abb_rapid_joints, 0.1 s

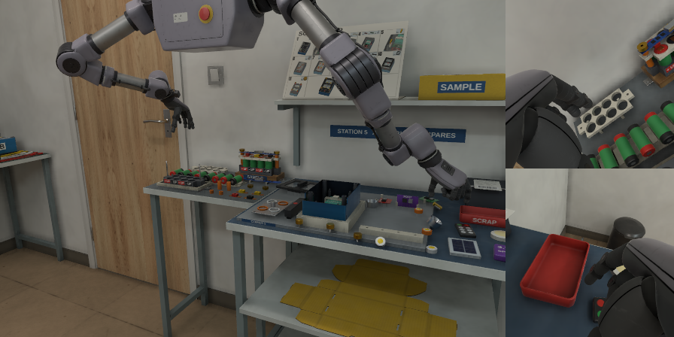R joints -32 43 75 -4 -36 134, 241 -665 83, 40 5 -91, -11 -99 -10, 53, tips 15 0 124, 25 93 125, 5 43 74, -11 40 66, -27 38 59. L joints -53 51 136 0 -46 51, 274 361 248, 0 0 -100, -100 0 0, 96, tips 15 12 123, 26 -105 124, 5 -106 125, -16 -106 122, -40 -102 103. Torso joints 639. Base. Camera -990 -692 451, 85 48 -23, 49 -87 -3
T_ROB_R: MoveAbsJ [-32.0,42.5,75.4,-4.3,-35.9,134.4], vmax, fine, tool0;
T_ROB_R: g_MoveTo 53.0;
T_ROB_R: Set_thumb [15.2,0.1,124.4];
T_ROB_R: Set_index [24.7,92.8,125.5];
T_ROB_R: Set_middle [5.0,43.4,74.2];
T_ROB_R: Set_ring [-11.3,40.1,65.9];
T_ROB_R: Set_little [-27.0,37.5,59.4];
T_ROB_L: MoveAbsJ [-52.6,51.5,135.7,0.4,-45.9,51.2], vmax, fine, tool0;
T_ROB_L: g_MoveTo 96.0;
T_ROB_L: Set_thumb [15.0,12.0,123.1];
T_ROB_L: Set_index [25.9,-105.4,124.4];
T_ROB_L: Set_middle [5.0,-106.2,125.3];
T_ROB_L: Set_ring [-16.1,-106.4,121.7];
T_ROB_L: Set_little [-39.7,-102.0,103.2];
Set_torso [638.8];
Set_base [0.0,0.0,0.0];

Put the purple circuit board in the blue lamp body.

T_ROB_R: MoveAbsJ [-32.1,42.6,75.3,-4.3,-35.9,134.5], vmax, fine, tool0;
T_ROB_R: g_MoveTo 52.8;
T_ROB_R: Set_thumb [15.3,0.0,124.4];
T_ROB_R: Set_index [24.4,92.6,126.2];
T_ROB_R: Set_middle [5.0,43.4,74.0];
T_ROB_R: Set_ring [-11.3,40.1,65.4];
T_ROB_R: Set_little [-27.0,37.5,58.6];
T_ROB_L: MoveAbsJ [-52.7,51.5,135.7,0.4,-45.9,51.2], vmax, fine, tool0;
T_ROB_L: Set_thumb [15.0,11.9,123.1];
Set_base [24.0,44.9,-0.1];
